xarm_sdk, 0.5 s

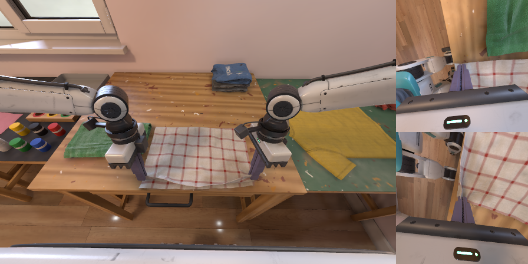R 338 -178 853, -21 0 -98, 97 10 -21, 2. L 330 187 854, -21 0 -98, 98 -1 -21, 2. Base. Camera 146 1 1303, 63 1 -77, 1 -100 0
right.set_servo_cartesian([338.2, -177.7, 853.3, -167.7, -1.1, 95.6])
right.set_gripper_position(13)
left.set_servo_cartesian([329.9, 186.7, 853.6, -167.9, 0.1, 89.6])
left.set_gripper_position(13)
base.move(0.0, 0.0, 0.0)

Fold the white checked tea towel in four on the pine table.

right.set_servo_cartesian([357.3, -177.9, 872.2, -170.7, -0.9, 95.6])
right.set_gripper_position(9)
left.set_servo_cartesian([346.3, 185.6, 874.2, -170.7, 0.1, 90.1])
left.set_gripper_position(32)
